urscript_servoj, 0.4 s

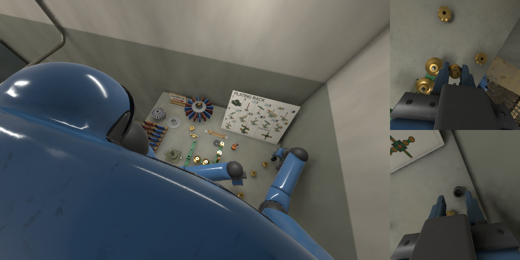R joints 6 15 76 2 -73 -7, 597 -259 923, 31 1 -95, 2 -100 0, 41. L joints -52 -6 106 2 -80 -5, 322 -101 955, 19 -29 -94, -84 -55 0, 25. Torso joints 844. Base. Camera 84 36 1752, 39 27 -88, 56 -83 0
servoj([0.1016, 0.2654, 1.3212, 0.0429, -1.2709, -0.1261]) # right
rq_move(145) # right
servoj([-0.9005, -0.0971, 1.8485, 0.0339, -1.3973, -0.0895]) # left
rq_move(188) # left
set_torso([0.844])
set_base([0.000, 0.000, 0.0000])

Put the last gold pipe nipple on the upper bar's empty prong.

servoj([0.1141, 0.2794, 1.2267, 0.0469, -1.1591, -0.1247]) # right
servoj([-0.8504, -0.3089, 2.1928, 0.0010, -1.5265, -0.0157]) # left
rq_move(218) # left
set_base([0.000, 0.000, 0.0001])
